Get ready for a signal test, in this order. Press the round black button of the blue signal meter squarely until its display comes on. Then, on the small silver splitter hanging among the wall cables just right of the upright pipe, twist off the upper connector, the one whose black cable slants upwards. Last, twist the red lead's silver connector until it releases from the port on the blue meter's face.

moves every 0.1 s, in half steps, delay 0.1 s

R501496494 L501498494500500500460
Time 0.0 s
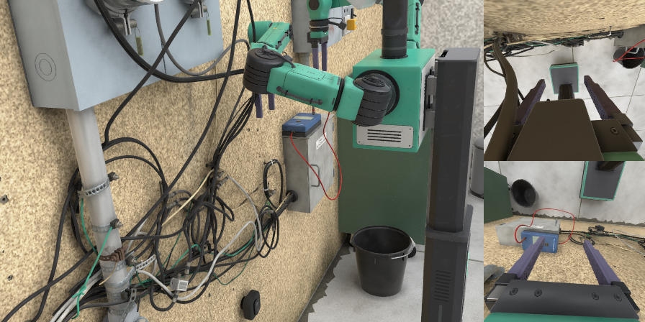C520 R563588694500600500455500411080e625525656 L511600621500600500545500589080e509553546

L506498491502500500460
L517498487502500500460
R501498494 L530500479502498500460
L544504469504498499477
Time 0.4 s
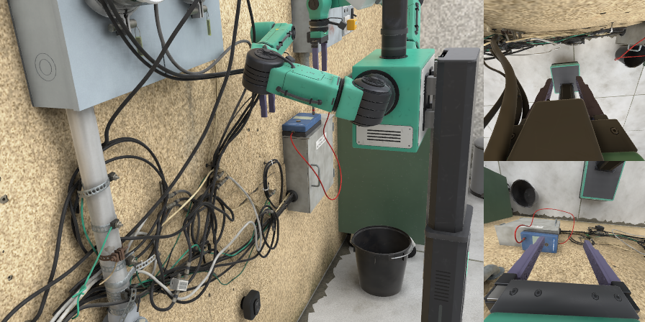C520 R563588694500600499455500411080e625525656 L513601620500600498546502589040e509553547

L550508456
L552514444
L544520431
L530524420
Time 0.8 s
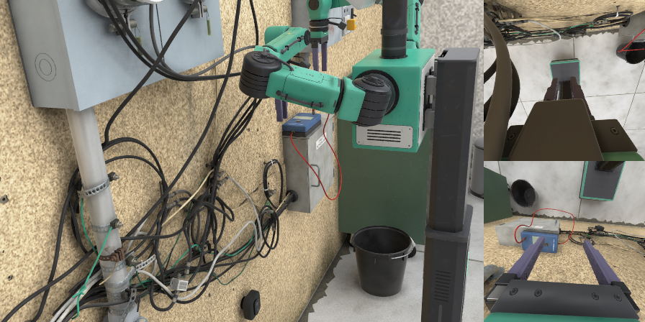C520 R563588694500600499455499411080e625525656 L522604612500600499546501589024e507554540

L516524421
L503520436e498508443
L495514457
L494510475
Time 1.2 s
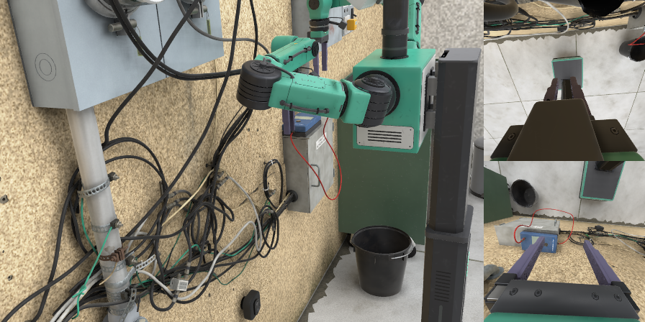C520 R563588693500600500455500411080e625525656 L526609597500600500545499589024e505556526

L498506486
hold
hold
L501498496
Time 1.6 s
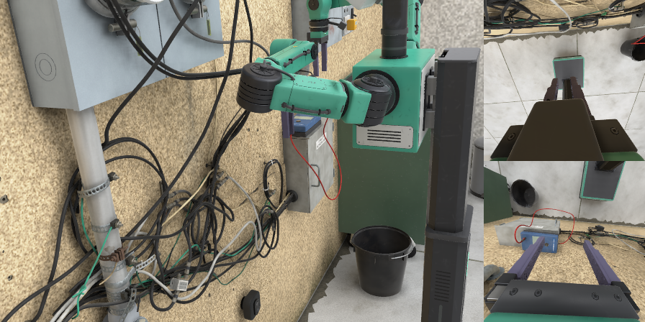C520 R563588694500600499455500411080e625525656 L525610594500600500545500589024e505557522

hold
hold
hold
L501498496
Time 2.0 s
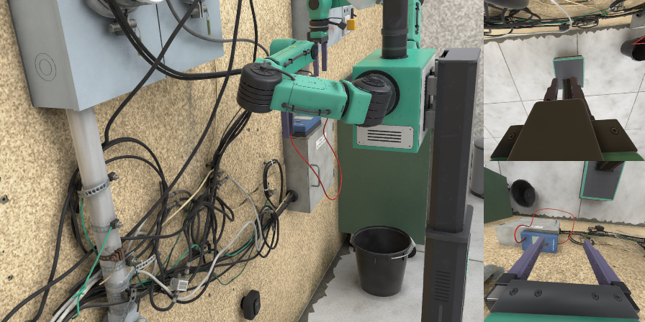C520 R563588694500600500455500411080e625525656 L525610594500600500545500589024e505557522

hold
hold
hold
R501500496 L501502496
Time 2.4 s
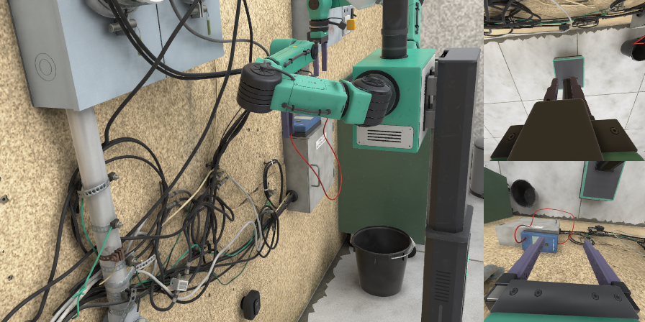C520 R563588694500600500455500411080e625525656 L525610593501600500545500589024e505557522

R500510498e498512500 L500512498e500512502
R500524498e498526500 L502524498e500526502
R502536498e498538500 L502536498e500536502
R502544498e500542502 L501546496e500544502
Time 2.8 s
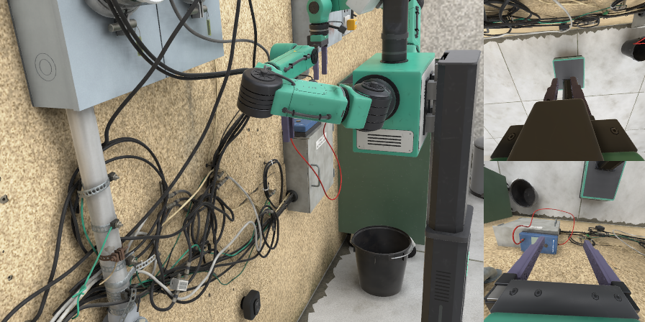C520 R563592694500600500455500411080e625528656 L525614593500600500545500589024e505560522

R501548496e500544502 L501548496e498546502
R501546496e500542502 L500546498e500544502
R503538496e498540500 L500538498e500540502
R503536496e498540500 L501536496e500540502
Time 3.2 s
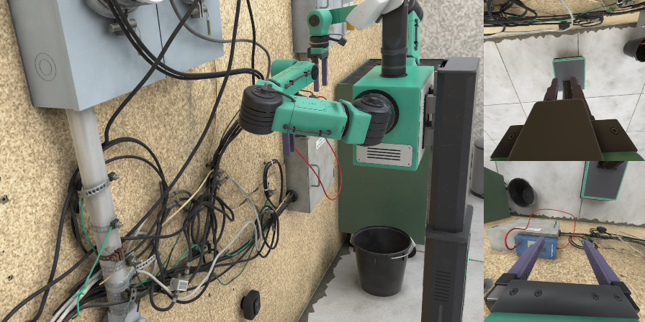C520 R563602694500600500455500411080e625537656 L525624593501600500545500589024e505570522

R501536496e498540502 L503538496e500540502
R501538496e498540502 L502538498e500540502
R500538498e498540502 L500538498e500540502
R500536498e498540500 L500538498e500540502
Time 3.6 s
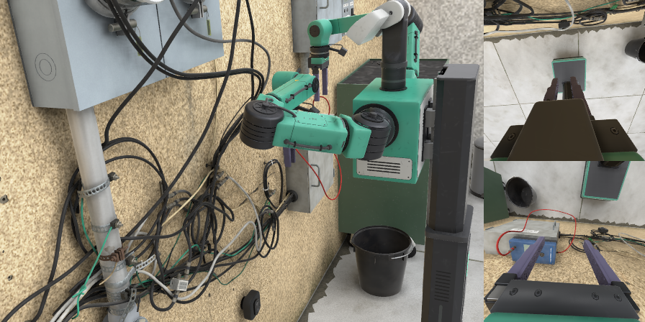C520 R563612694500600500455500411080e625546656 L525633593500600500545500589024e505578522

R502536498e498540500 L500538498e500540502
R503538496e498540500 L501538496e500540502
R501538496e498540500 L501538496e500540500
R500534498e498540500 L500534498e500538502
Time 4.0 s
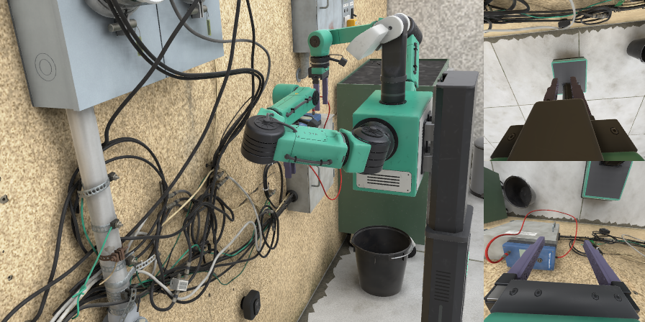C520 R563620694500600500455500411080e625554656 L525642593500600500545500589024e505587522

R500526498e498538500 L500526498e502534502
R502512498e498524500 L502514498e502520502
Le500508500
R501498496
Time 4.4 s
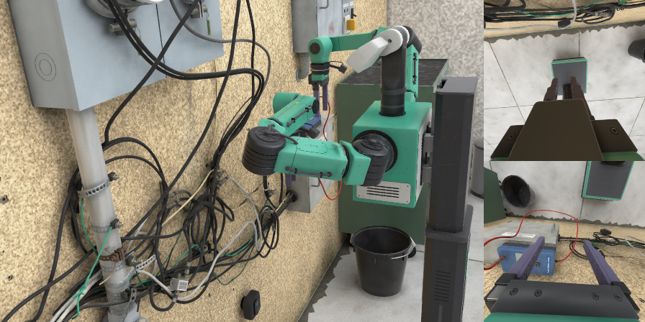C520 R563625694500600500455500411080e625562656 L525647593501600500545500589024e505594522

L501500496
hold
R500500498500500500460
R497500504502500500460 L492500488500506502500
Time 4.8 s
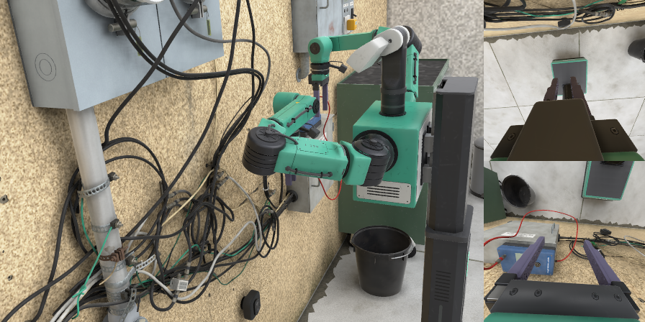C520 R563625694500600500455500411080e625562656 L525647593500600500545500589024e505594521

R494502513502500500460e492508513 L478502472500514502500
R488504522502500500460e486516524 L462506451500524502500
R480506533504500501500e478516525 L447506432502532502500
R474506542506500501500 L433506416502538502500
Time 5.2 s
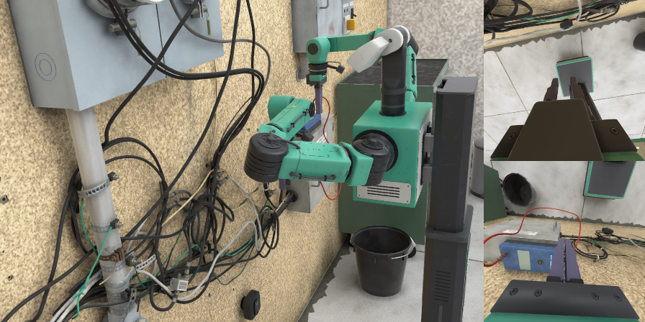C520 R561626698500600501455501411000e623563658 L519648586499600500557500582024e506596515

R472506546506500503500 L425506404499542504500
R471506550506500503500 L422506399499544504500
R471508552506500503500 L420504401499544506500
R471512552506500503500 L418504401498544510500
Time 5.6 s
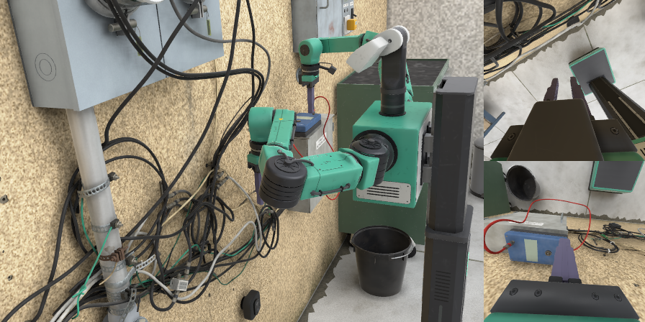C520 R555628709499600504455503411000e615566663 L502649566498600502580501561024e514602494

R471518552506500501500 L418504401499542516500
R474520544506500501500 L418504401501544520500
R477518537 L416504400500544522500
R483514528504500503500 L413506402502536525500
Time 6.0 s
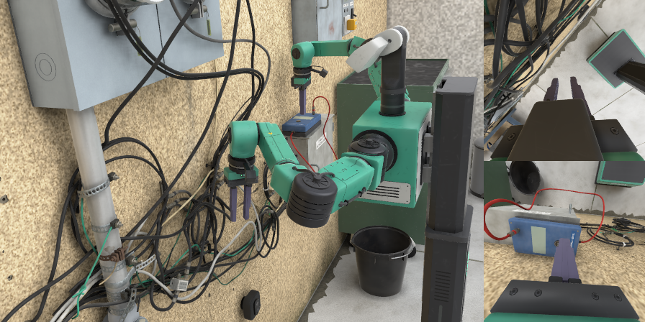C520 R549631719498600506455505411000e605571667 L487650547489599505593508536024e527606479

R488514522 L413508404502526525500
R491510515 L418512413504516525500
R494506509 L427514427504510525500e536510482
R499502504502500500500 L440516445504508525500e527510486
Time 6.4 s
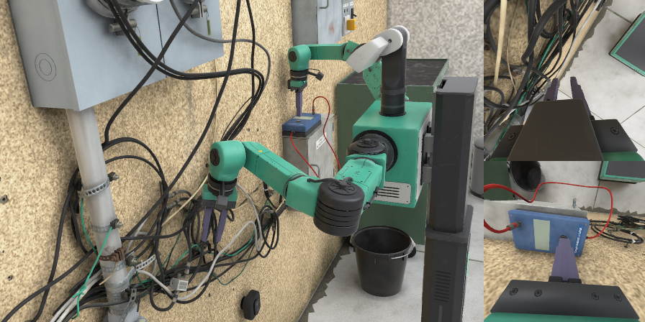C520 R546635724498600508455506411000e600575669 L466653525472595512595526515024e539608472

R502500500e498500500 L452516463504506523500e522508492
Re502494500 L467514478503504517500
L481514491500504510500
L492510499
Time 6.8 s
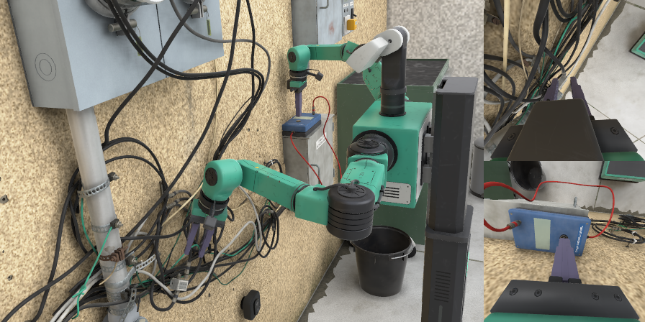C520 R545635724498600509455507411000e599575669 L458656518461591515592537512024e544609470

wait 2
R502498498
hold
L500498500
hold
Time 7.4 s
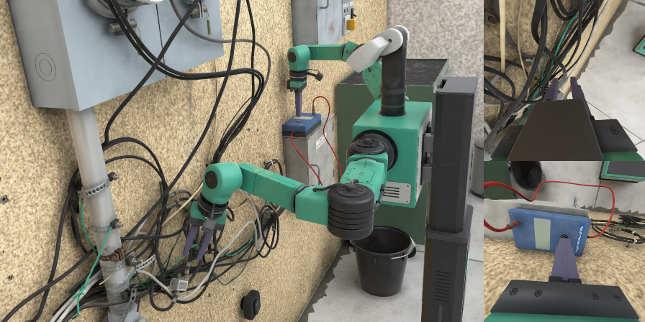C520 R545635724498600508455506411000e599575669 L456658518460590515591539511024e544609470

R504498499
hold
hold
R502498498
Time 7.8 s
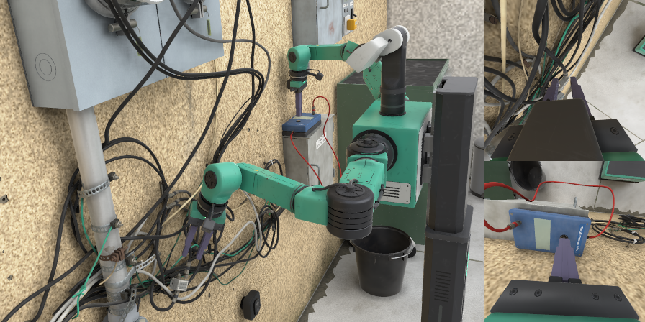C520 R546635724498600508455506411000e600575669 L456658518460590515591539511024e544609470

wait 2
R502504502
R499510504
R500514502
R500514502
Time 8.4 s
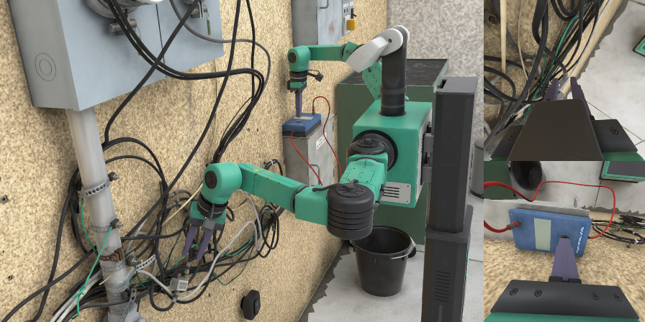C520 R546635725498600508455506411000e599575669 L456658518460590515591539511024e544609470

R502512500
R502510498
R502508498
R502508500
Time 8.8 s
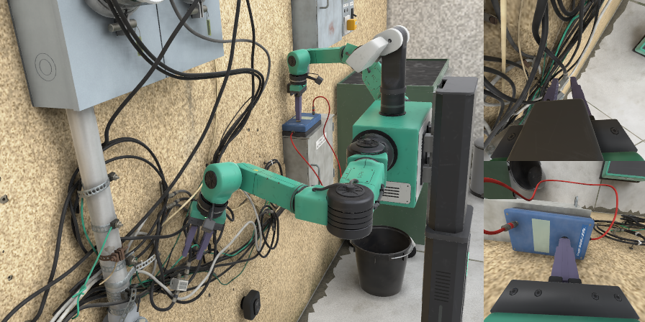C520 R545639725498600508455506411000e599576670 L456658518460590515591539511024e544609470

R502506500
R502506498
R502508498
R502508498
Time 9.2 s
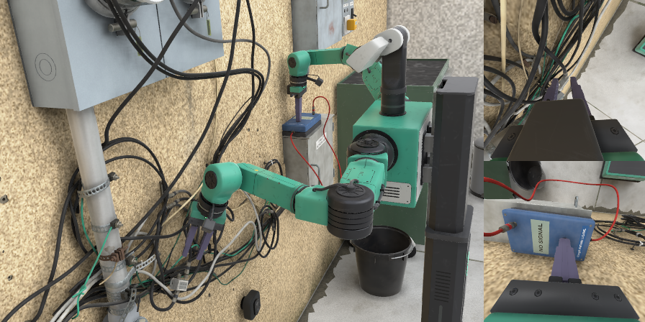C520 R545640725497600509455507411000e599576670 L456658518460590515591539511024e544609470

hold
hold
R502496498
R504484499500496498526
R518480491512482490500
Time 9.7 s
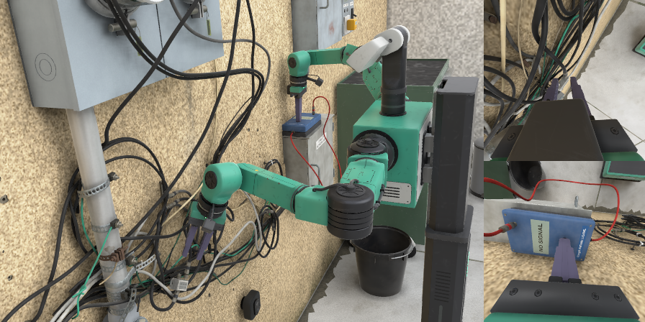C520 R545640725498600509455507411000e599576670 L456658518460590515591539511024e544609470

R535480484522464477500e531468483
R554478481529448462500e540476489
R565474489533438449500e542486493
R566470505533434441500e529492495
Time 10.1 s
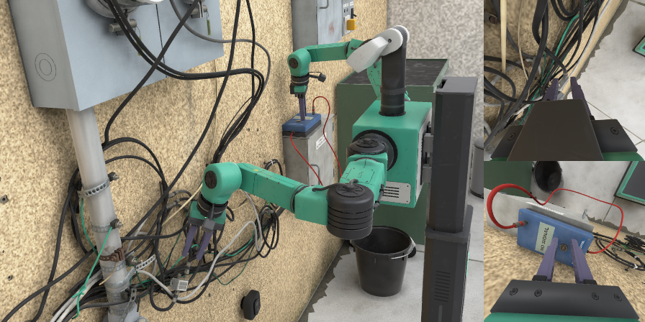C520 R550637723507598520474521406026e605571667 L456658518460590515591539511024e544609470

R561468521527436436500e517496497 L500500500
R549472533515436434500e502502502 L498508502
R535476543505438434500e489508506 L493518503
R514486549494444440500e473510505 L489528506
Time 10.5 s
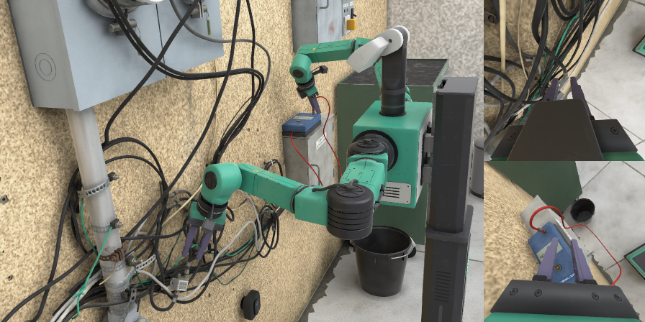C520 R564630726531580552542538417026e611570667 L456659518460590515591539511024e544609470

R491496551486452451500 L486532508
R478502545486462463500 L489528506
R476506534490472474500e463522512 L491520503
R482504521494482485500e474522512 L496510501
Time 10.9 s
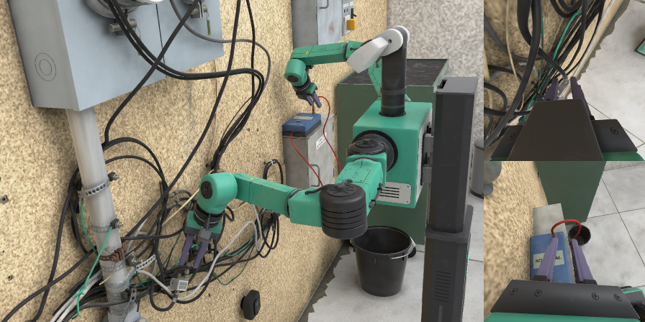C520 R563629737539570559578509438026e603573668 L453665520460590515592539511024e541610471

R490504512495490491500 L500506500502500502476
R495500505499494496500
L500498498500500500500
hold
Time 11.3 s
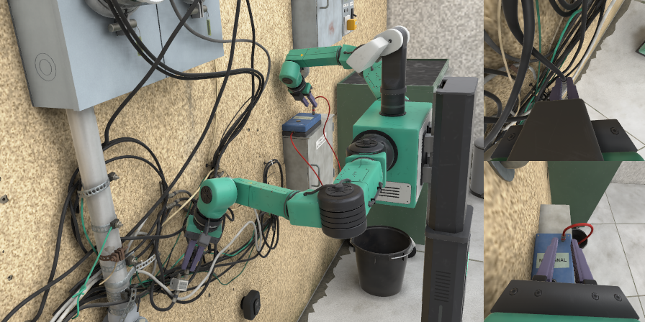C520 R560629740539569561584500446026e599576669 L453667520459590516591539511009e540610471

L498496498
hold
hold
L496496497506482513500
L495496495512462526500
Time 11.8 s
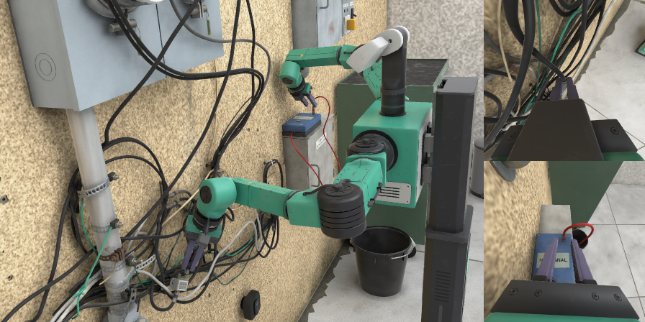C520 R560629740539569561584500446026e599576669 L453667520459590515591540512009e540610471

L493496493518444538500
Re498500500 L491494492522432546500e526510490
L491494492526426551500e502518500
R496498497 L491494490528422551500
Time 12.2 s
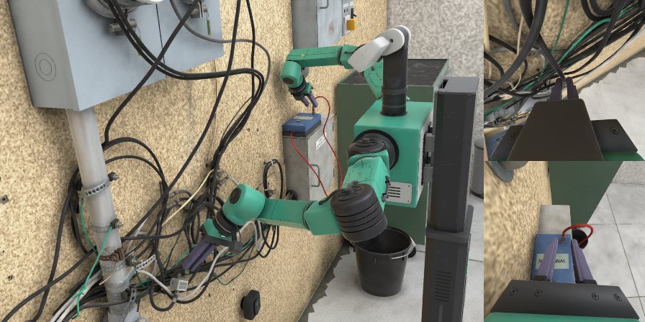C520 R561630741539569561584500446026e599576669 L452667520430571502561559554009e547610469

L491492490527420553500
L490490488529420556500
L490488488527426553500e395512565
L490488486524436549500
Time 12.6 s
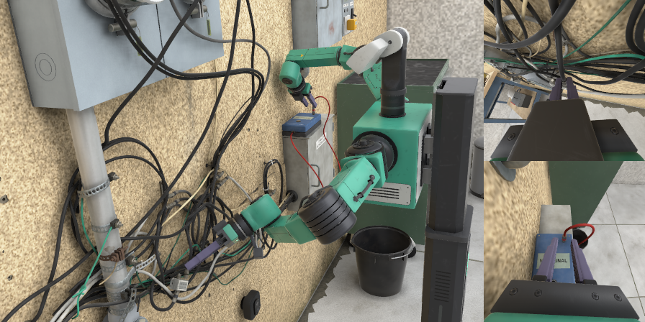C520 R560630741539569561584500446026e599576669 L452667520416546472504558582009e534614475

L492488486518452538500
L492488486510470526515
L492488486506484515500
hold
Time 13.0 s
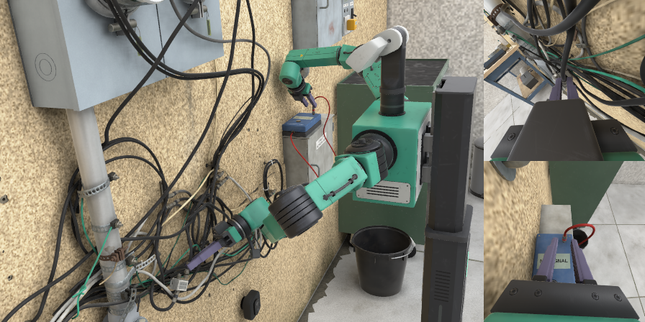C520 R560630741539569561584500446026e599576669 L452667520422531446461542582009e519617487

hold
hold
L502498500495512493500
R502500500 L502498502489528482500
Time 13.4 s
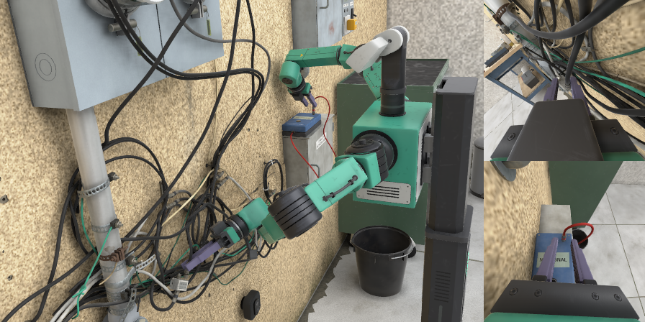C520 R560629740539569561584500446026e599576669 L451666518421530446459541582024e519617487

L502500502483550467500
L502502500476570451500
L502504500473580445500
L504502503473582445500
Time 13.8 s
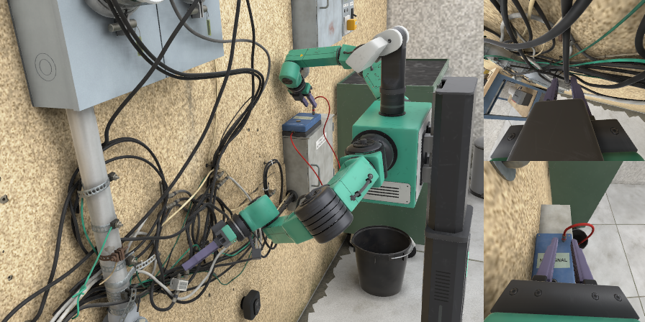C520 R560630740539569561584500446026e599576669 L451666518416548474509558581024e532614476

L503500505473580447500
Re496500499 L503498505474576451500e526476490
L504500503476570453500
R502498500 L506502503479564458500
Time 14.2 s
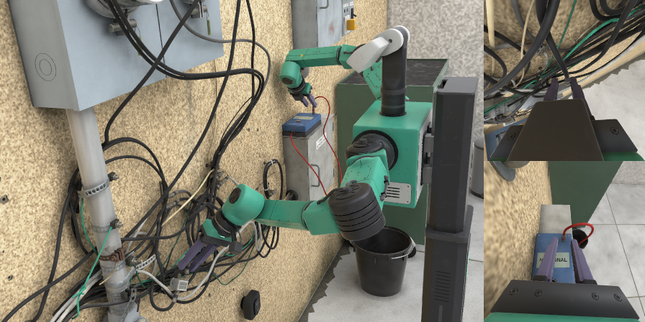C520 R560630740539569561584500446026e598576669 L451667519435576506570556545024e547609469

L507500505484554465500
L508498503490536476500
L508498501494518487476
hold
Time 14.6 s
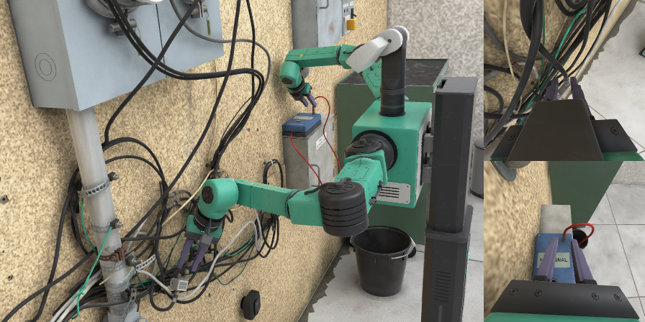C520 R560629740539569561584500446026e599576669 L452667520457589516590541514024e541608471

L502500498498502498500
hold
L498498498503492507500
L497498495507474517500
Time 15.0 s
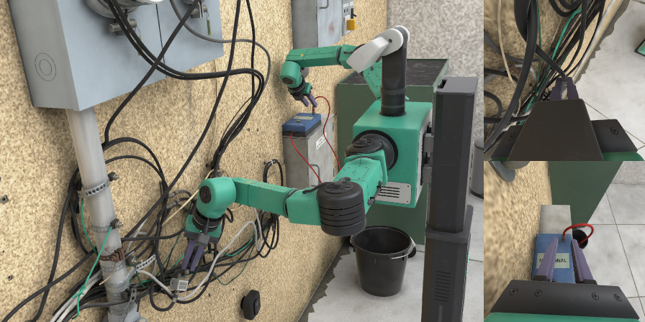C520 R560629741539569561584500446026e599576669 L453667520460590516591539511009e540608471

L495496495513456531500
L493496493520440540500
Re498500500 L491496492522430546500e515510494
L491494492526426549500e489520504
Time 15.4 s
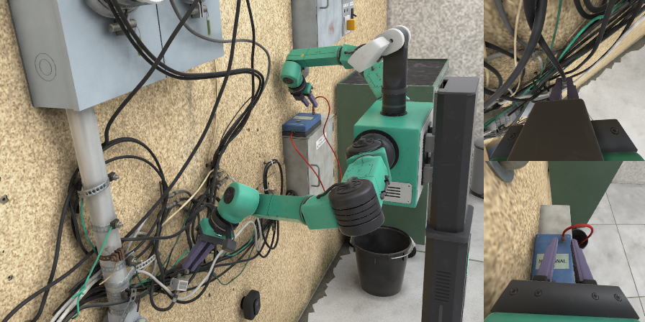C520 R561630741539569561584500446026e599576669 L453667520439579509574554540009e546608469

L490494490528424551500
L490492490529420556500
R501496496 L490490488529420558500
L490488486527428553500e403526567
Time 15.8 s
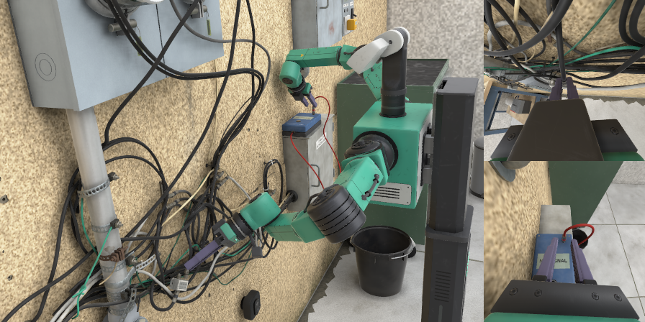C520 R560630741539569561584500446026e598576669 L452667520417552479517560578009e538613473

L490488486522440546500e422520566
L490488486514458535500e446516554
L492488486508474524500
L493488485504488515500
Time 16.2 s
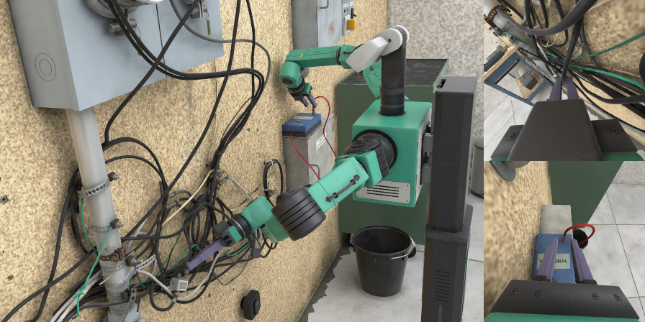C520 R560630741539569561584500446026e599575669 L452667520421533448465545582009e521618486

hold
hold
L490488488499496506515
L490490490497500504500
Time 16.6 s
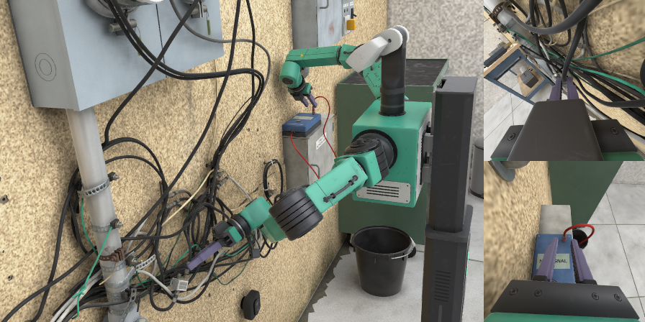C520 R560630741539569561584500446026e599575669 L452667520422531446460541582009e519618487

L489490492493516495500
L496502497487536480500
R502498498 L500502502480556462500
L503502505474572451500
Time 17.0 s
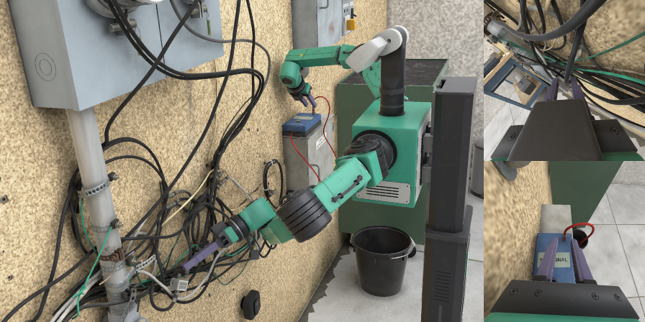C520 R560629740539569561584500446026e599575669 L450666519417536458479550584024e523617483

R502498498 L505502505473580445500
L505502505473582445500
L503500505475580447500
R500500500 L503500505476576451500
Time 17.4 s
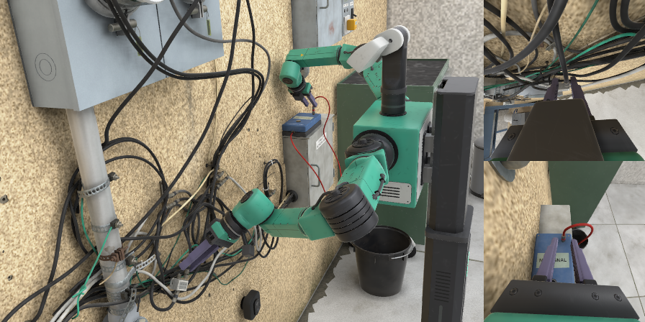C520 R560629740539569561584500446026e598575669 L451667519425565495548560564024e543610470

L504500503477568456500
L506502503479562458500
L507500505485548467500
L510500504491530480476
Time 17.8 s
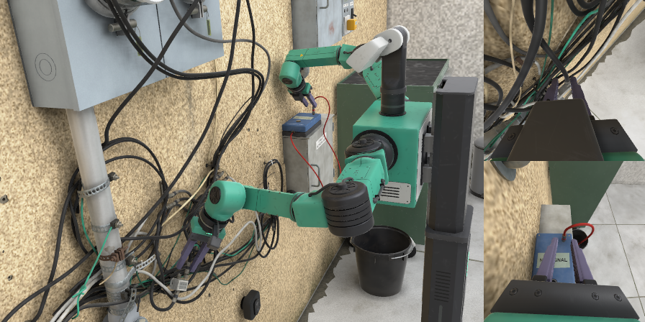C520 R560630740539569561584500446026e598575669 L451667520452587514587545521024e543608470

L508500501495516491500
hold
hold
hold
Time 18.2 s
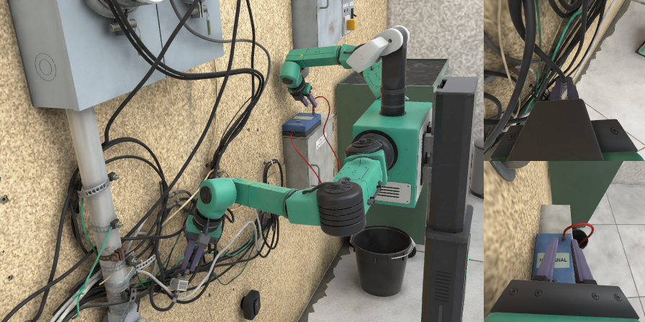C520 R560629740539569561584500446026e599575669 L452668521460590516591539511009e540608471

hold
hold
L496498497503486509500
L495496495508468522500
L493496495515450533500
